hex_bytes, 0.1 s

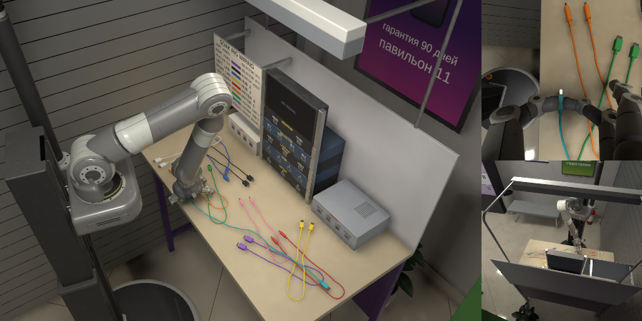R -224 1324 1188, -10 92 38, 85 -12 51, 3, tips 0 -16 157, 30 95 176, 0 10 160, -30 100 174. Camera 1338, 0 69 73, 100 0 0

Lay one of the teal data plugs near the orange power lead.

800801800800800800FFF800800800800800800800800800800800800
